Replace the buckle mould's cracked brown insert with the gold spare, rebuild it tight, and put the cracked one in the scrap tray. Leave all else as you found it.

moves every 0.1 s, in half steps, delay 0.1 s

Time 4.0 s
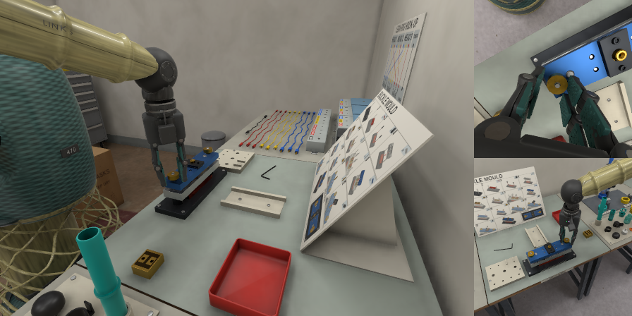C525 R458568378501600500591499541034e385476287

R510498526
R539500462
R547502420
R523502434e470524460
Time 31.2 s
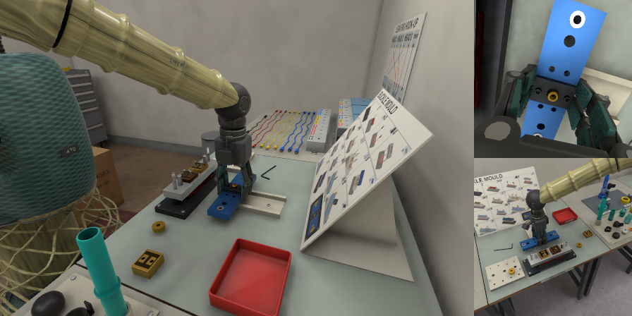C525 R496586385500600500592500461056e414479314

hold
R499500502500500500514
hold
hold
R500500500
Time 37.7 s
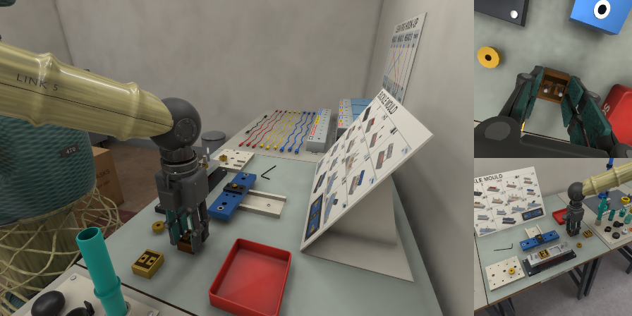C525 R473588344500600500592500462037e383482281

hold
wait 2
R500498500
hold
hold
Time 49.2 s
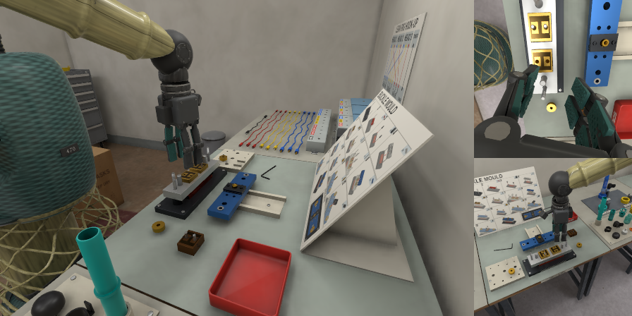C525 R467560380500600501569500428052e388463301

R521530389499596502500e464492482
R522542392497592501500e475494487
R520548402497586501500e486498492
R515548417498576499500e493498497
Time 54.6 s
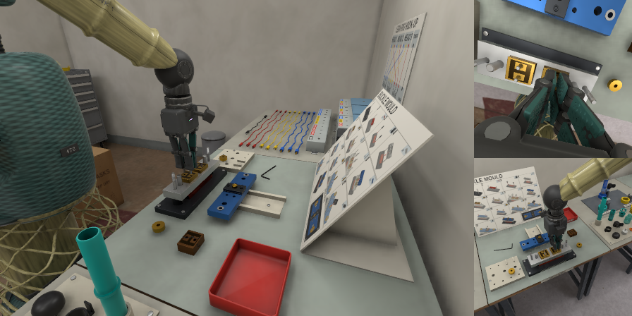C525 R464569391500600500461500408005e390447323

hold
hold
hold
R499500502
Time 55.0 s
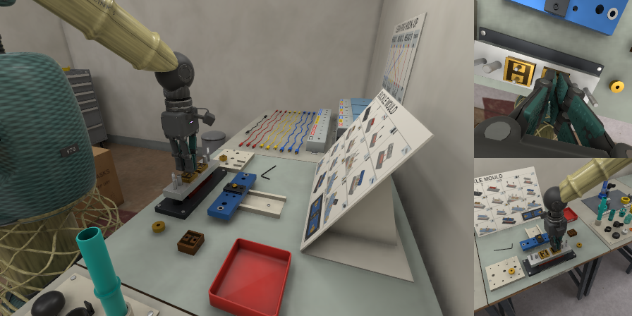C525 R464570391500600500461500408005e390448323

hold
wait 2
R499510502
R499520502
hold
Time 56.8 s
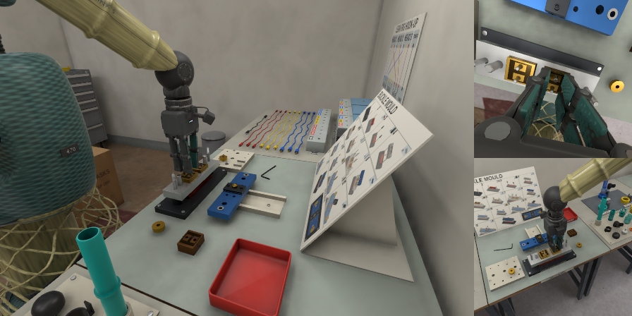C525 R464569391500600500462500408020e389447323

R520458494500462500540e498516471
R538474488500438500540e518540460
R555492481500418500540e537558455
R564508478500408500500e547570458
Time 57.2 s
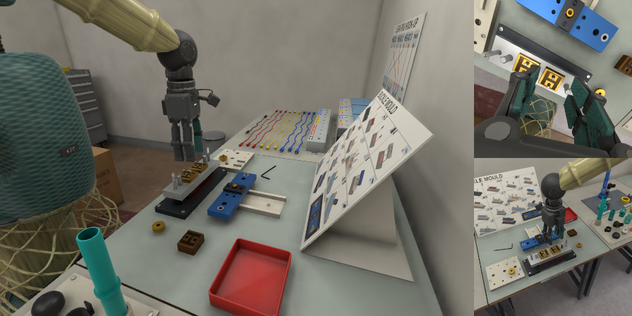C525 R469560390500600500488500401060e389450317

R569518478500408500500e551574464
R567526477501410498500e551574470
R564532478501410498500e546570475
R556536481499418497500e540564483
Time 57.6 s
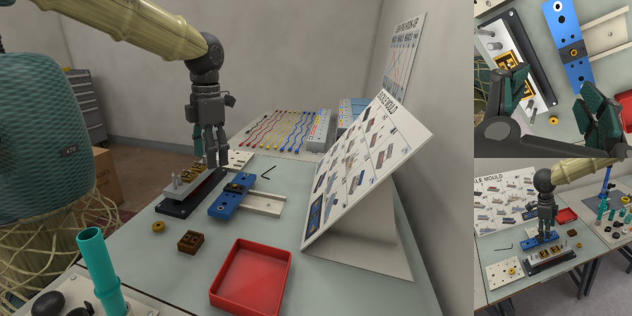C525 R483563385499600500555501416076e400466309

R545536487499432497500e534554489
R530530491501450498500e524540491
R515524496501470498500e514524493
R504516500499484497500e506514496
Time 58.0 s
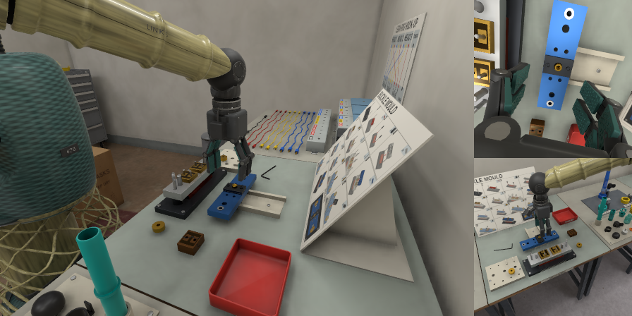C525 R494570381500600500589500455076e407478306

R502506501e503504499
R500500500500500500500
hold
hold
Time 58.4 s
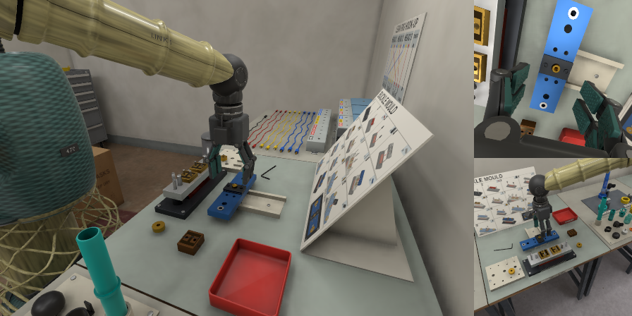C525 R494572381500600500592500462076e408480305

R502508510
R505516518
R507526523
R508530521
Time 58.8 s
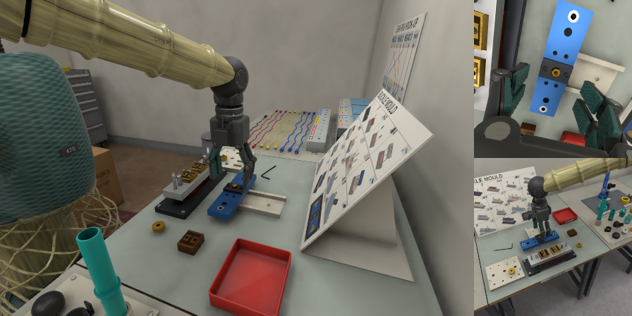C525 R495574383500600500592500462076e410481307

R505532513
R502530505
R499530502e508518497
R498530499
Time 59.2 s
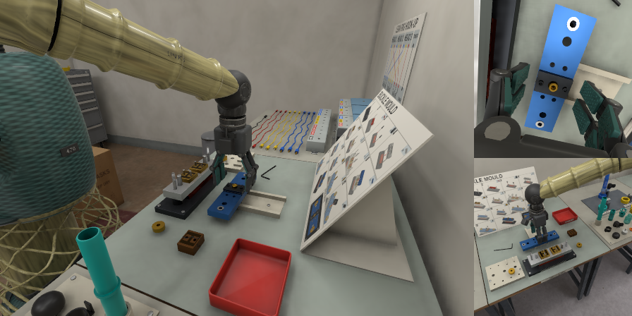C525 R496581386500600500592500462076e413483309

R500526500
R499516502
R499508502
hold
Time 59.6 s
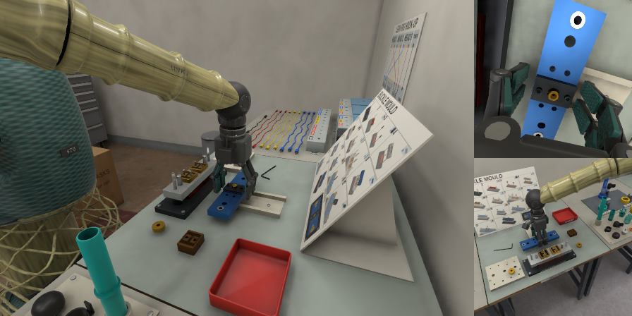C525 R496586386500600500592500462076e415486309

hold
R500498500500500500460
R500498500500500500460
R500500500500500500460
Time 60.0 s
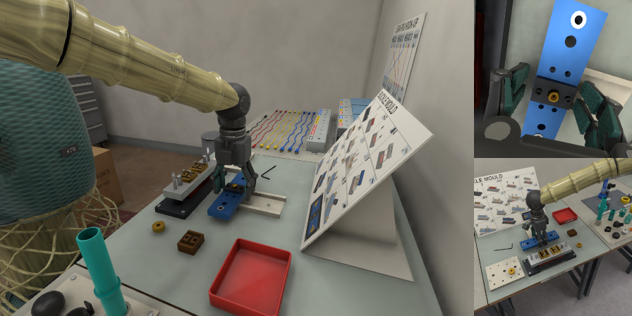C525 R496587386500600500592500462072e415486309

R499500502500500500460
R499500502500500500490
R500500500500500500490
R500500500500500500490
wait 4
R499490502
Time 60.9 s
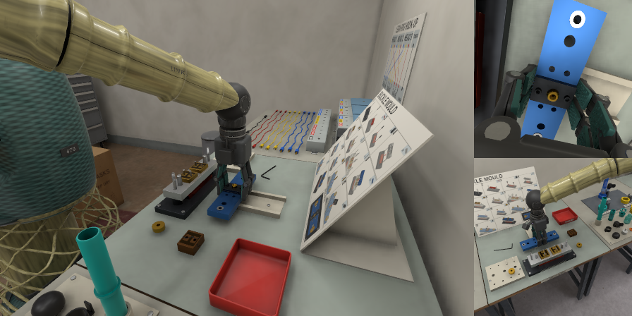C525 R496586386500600500592500462056e415486309

R497474501
R489436506e480472496
R475404511e468458494
R449394521e458446492
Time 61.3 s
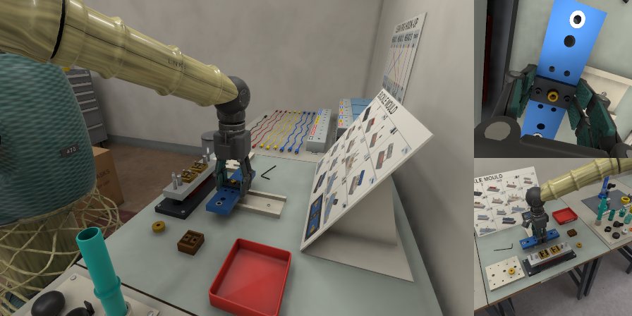C525 R495581386500600500592500462056e413483309

R422410533e451444491
R406438539e455450493
R403466540e461462494
R423488531
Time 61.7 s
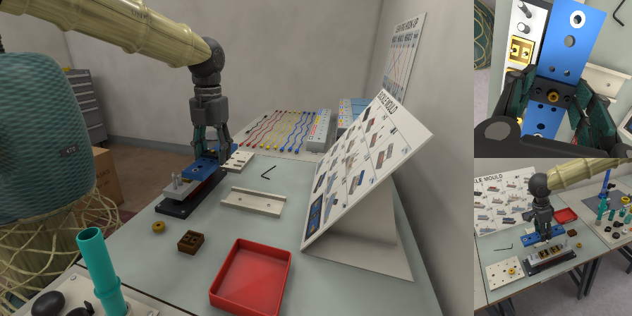C525 R480563392501600500592499461056e403471307

R446504522
R473508512
R491504505
R499500502
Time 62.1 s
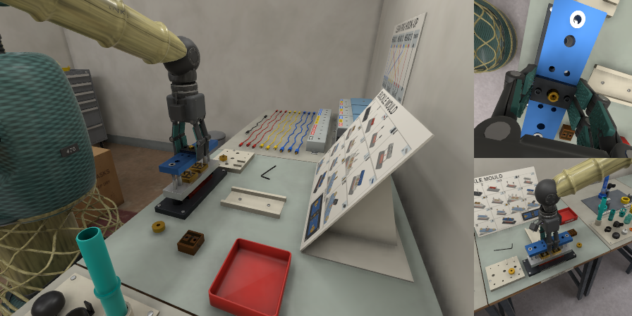C525 R467563397500600500592500461056e399467307

R499498502
hold
hold
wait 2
R500500500
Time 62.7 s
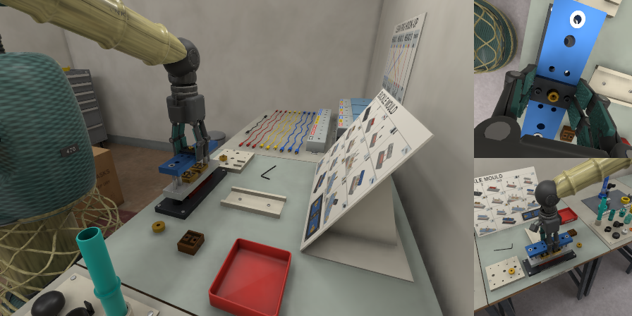C525 R467563398500600500592500462056e399468307

R500504500
R499506502
R499506502
R498506499
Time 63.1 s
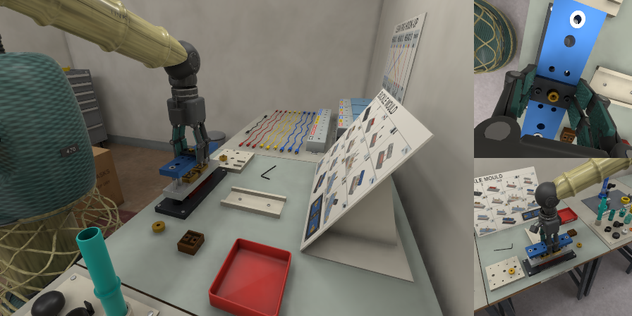C525 R467565398500600500592500462056e400468307

R498506499
R500506500e506510496
R499506502e506510496
R499506502e504504502
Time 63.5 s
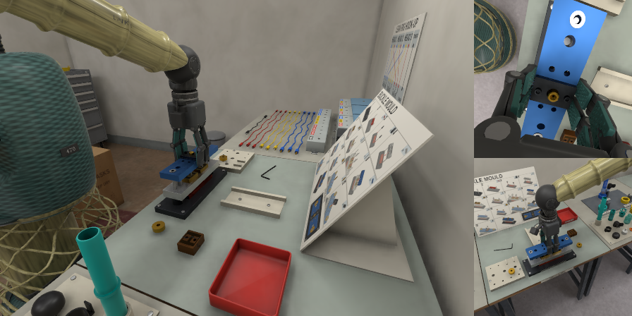C525 R467567398500600500592500462056e401469307

R499504502
R500502500
R501502498
R500500500
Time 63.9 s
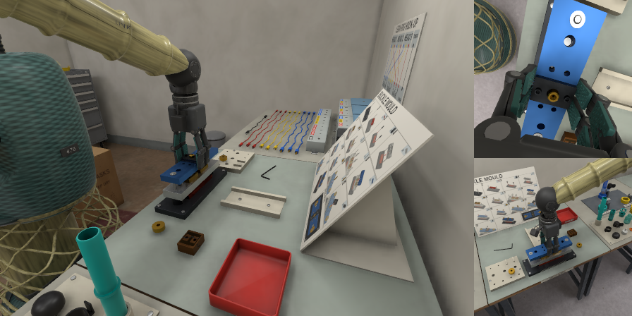C525 R467569398500600500592500462056e401470307

R498496504
R497496503
hold
R498496499
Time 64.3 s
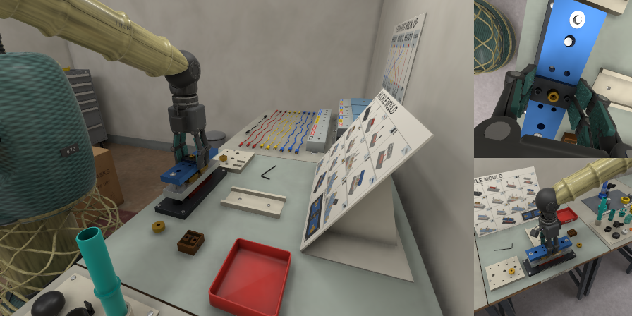C525 R467570398500600500592500462056e402470307

R499496497
R501496498
R502498501
R501498503
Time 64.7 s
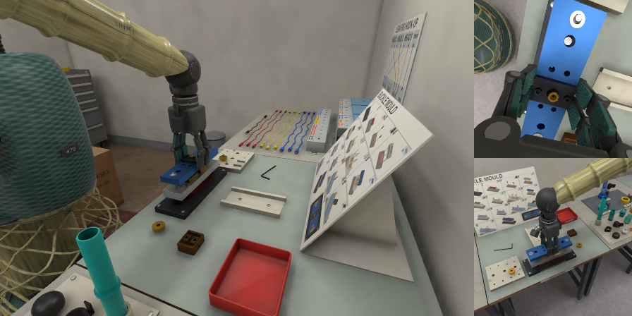C525 R467570397500600500592500462056e401470307

R498496504
R497496501
R496496500
R498496499
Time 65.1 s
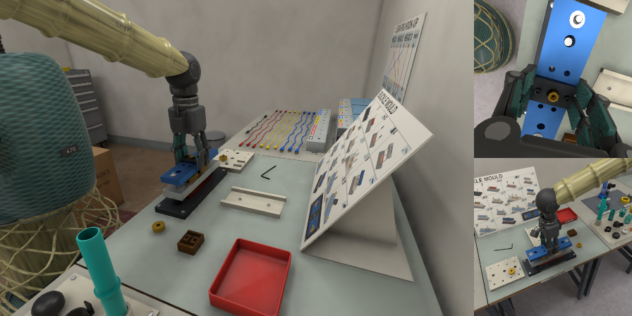C525 R467570398500600500592500462056e402470307

R499496497
R500500500
R500504500
R500506500
R499504502
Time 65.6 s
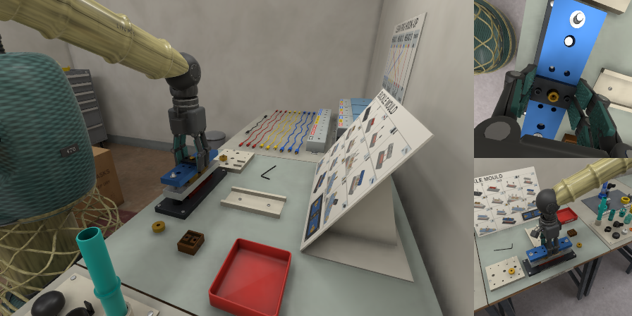C525 R467571398500600500592500462056e402470307

R499504502
R499504502
hold
R500498500
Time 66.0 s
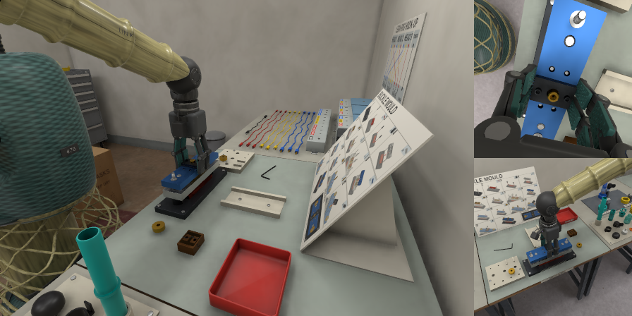C525 R467573398500600500592500462056e403471307

hold
hold
hold
hold
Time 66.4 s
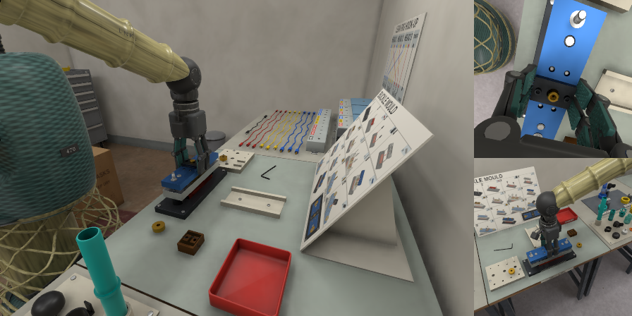C525 R467573398500600500592500462056e403471307

R500502500500500500514
hold
hold
hold
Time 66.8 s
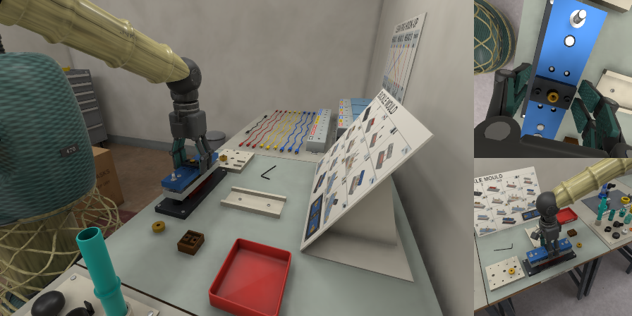C525 R467573398500600500592500462070e403471307

R499492502
R499476502e494496495
R500462500e487492494
R498456499e484486497
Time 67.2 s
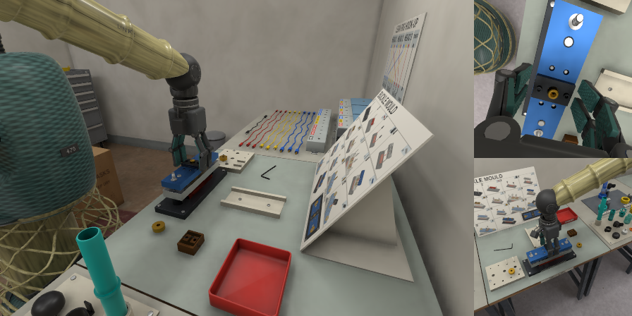C525 R467570398500600500592500462070e402470307

R495454487500500500480e477486488
R488458464e463490470
R478468436e448498450
R470482410e434510431
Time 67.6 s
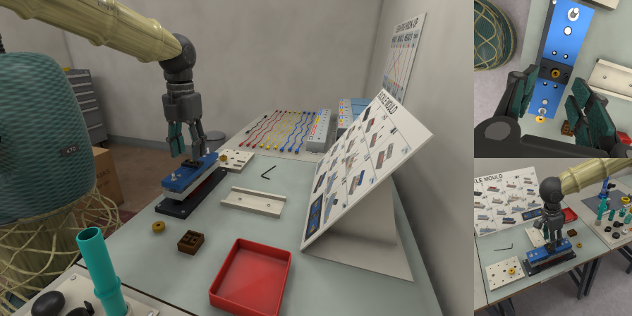C525 R465561392500600500592500462049e396468303

R465500397e429520423
R464516394e429528423
R467534402e439536431
R469554412e450542440
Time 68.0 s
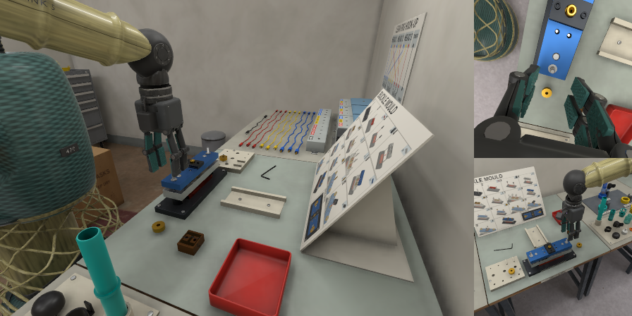C525 R458562370501600501592500462050e380472287

R475566432e468540455
R485566456e488534473
R492556479e502524486
R497538492e508514497
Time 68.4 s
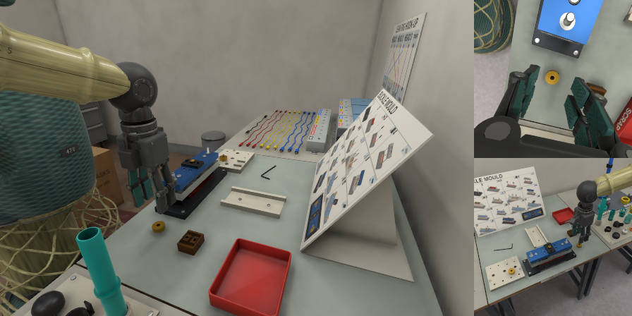C525 R453576357500600501592500462050e372480276

R498520499e506506501
R499506502
hold
hold
hold
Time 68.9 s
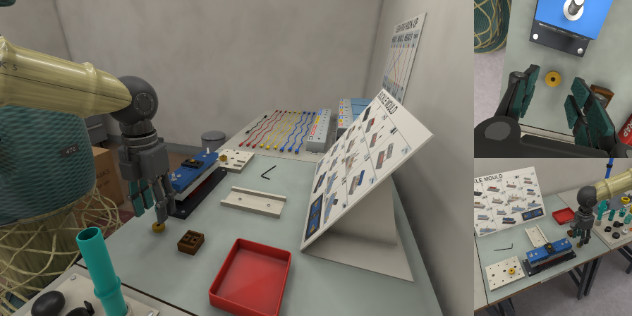C525 R453579356500600500592500462050e373482276

R500516500500500500494
R500532500
R500540500
R499536502e515516500
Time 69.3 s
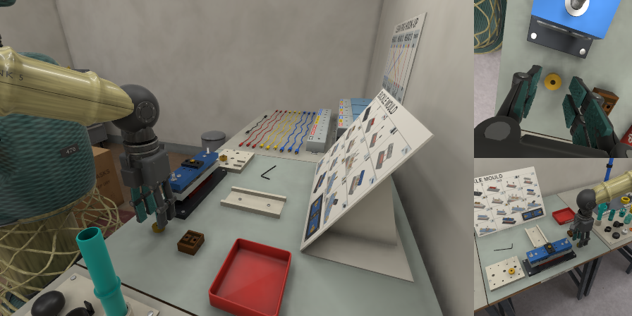C525 R453584356500600500592500462044e375483276

R499530502e512514499
R500522500e509508500
Re504504500
R499502502
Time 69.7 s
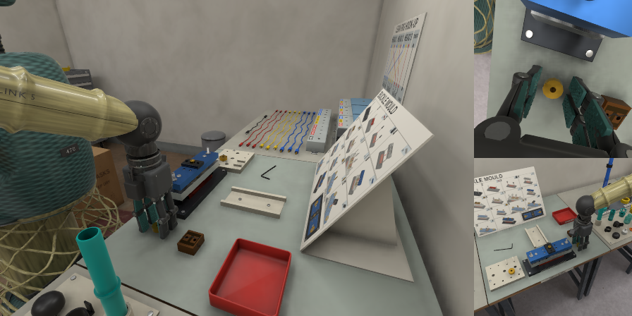C525 R453590356500600500592500462044e377486275

hold
R500500500500500500460
R500500500500500500460
R500500500500500500460
R500498500498500499468
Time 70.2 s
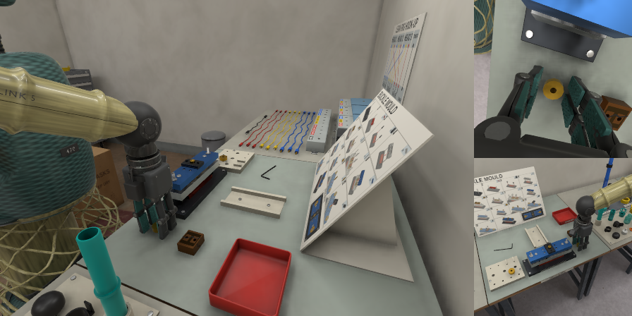C525 R452590356500600500592500462032e377486275

hold
hold
hold
hold
R499490502
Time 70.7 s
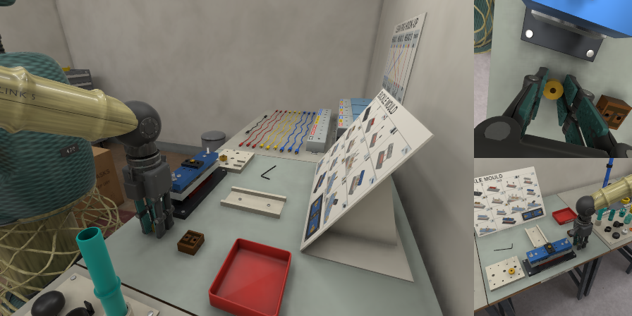C525 R452590356500600500592500462025e377486276

R501476503
R502448505e486484502
R503420512e482474505
R508408527e492462518
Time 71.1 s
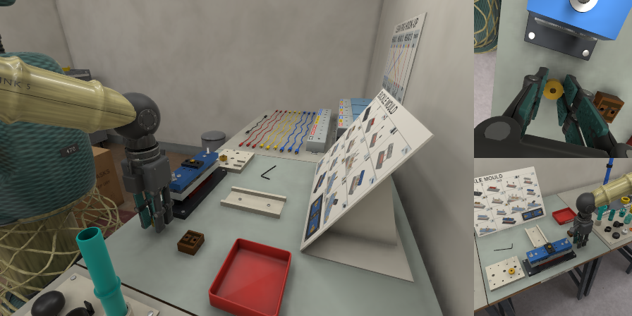C525 R453584357501600500592499462025e376484276

R513410545e506456531
R519424561e523458543
R522436569e533460550
R518460567e536470547
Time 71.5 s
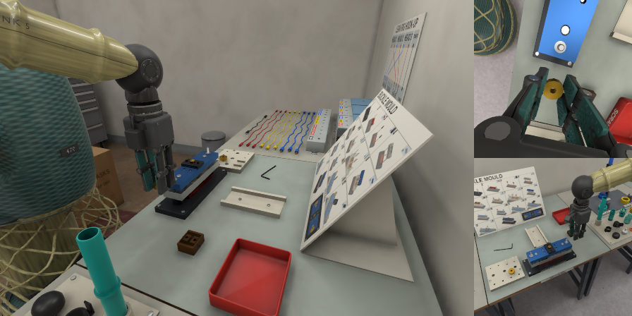C525 R455565366501600499592499462025e376475282

R518482558502500501500
R512498538
R505506518
R501506507
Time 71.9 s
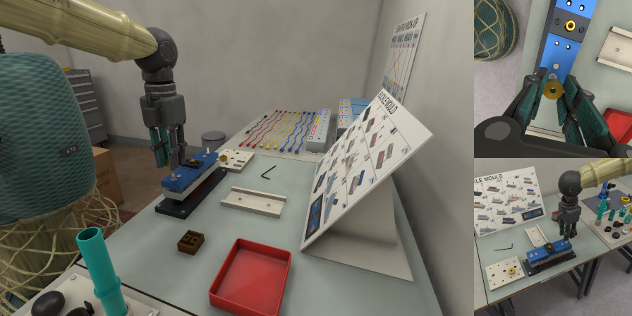C525 R459560378500600499592500462025e384470291

R500504504
hold
hold
hold
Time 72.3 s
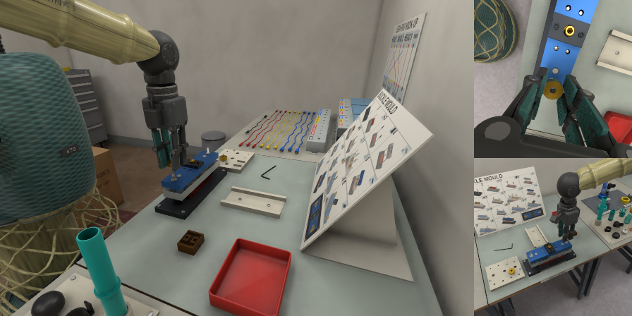C525 R459561379500600500592500461025e385470292

R500508500482498507500
R500516500468498514500
R502516505474500510500e540480553
R499510502e518498519
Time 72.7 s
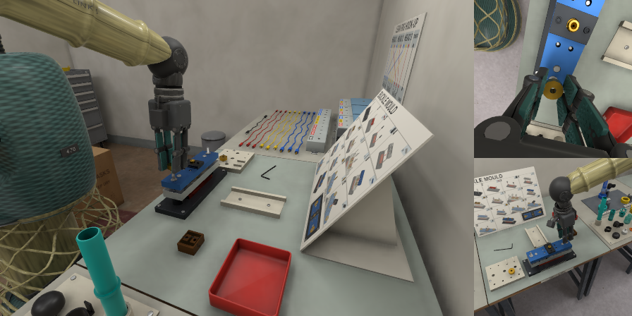C525 R460563379494599486593501462025e390466299

R497506492
R495502491503500499500
R498500495511500496500
R498502495519500491500
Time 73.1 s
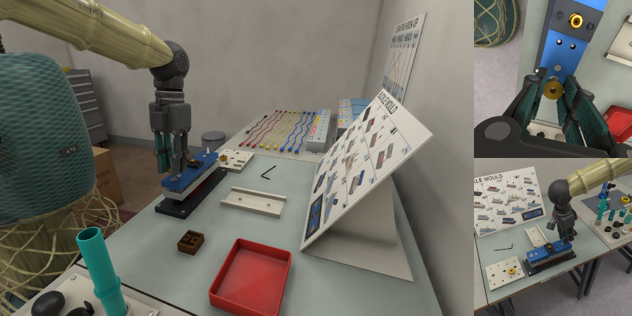C525 R459564378494599486592500462025e391466300

R498502495521500492500
R499500497518500495500
R500500500508500497500
hold
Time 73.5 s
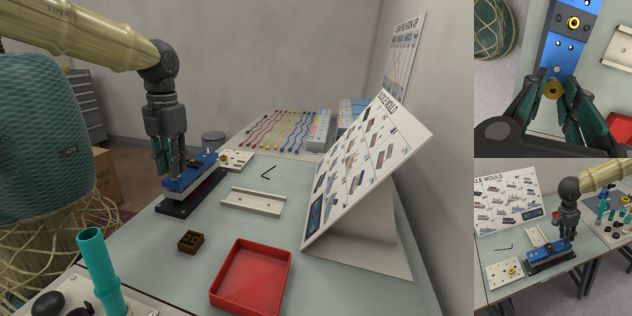C525 R459565377499600500592500462025e385471291

hold
R500508500
R498516499502500501510
R500514500500500500508
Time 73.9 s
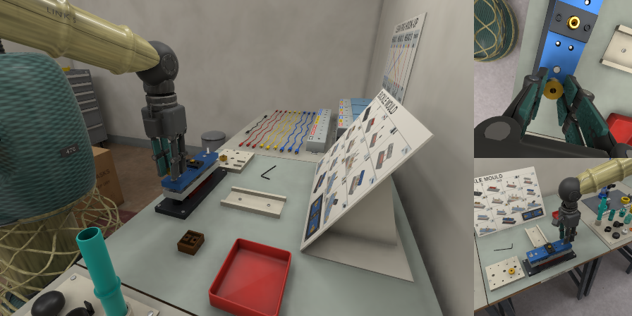C525 R459566377500600500592500462025e385471291

R500504500
hold
R497500501
R491504505
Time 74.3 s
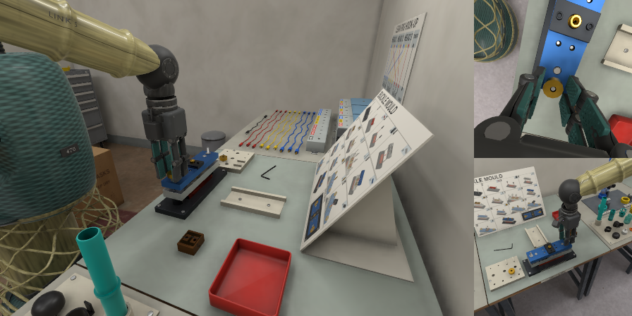C525 R459567377500600499592500462033e386472291

R485506504e496506489
R479504484
R477502463
R494502464
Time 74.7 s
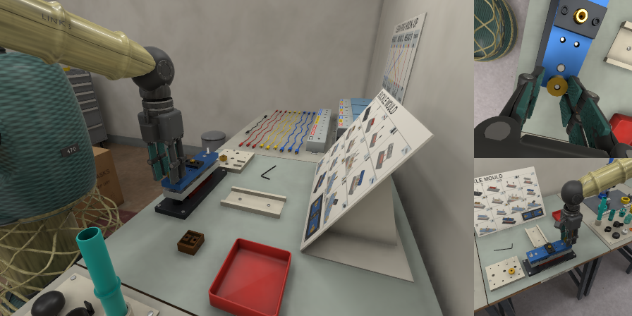C525 R457568375501600499592499462035e384472289

R516500488501500503500
R537500536e542500529
R539500574e564490557
R517500565e543486545
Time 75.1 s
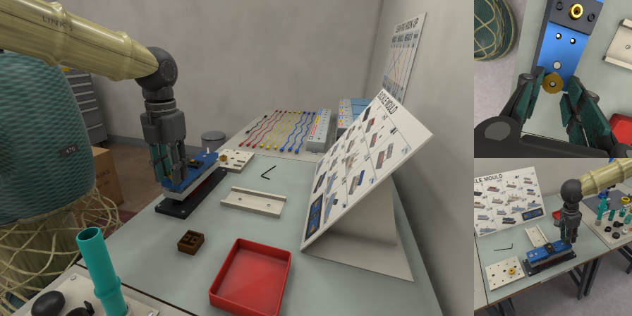C525 R460568377500600500593500462034e385473289

R488498527
R463498464
R460498423e434516438
R480498436e456520452
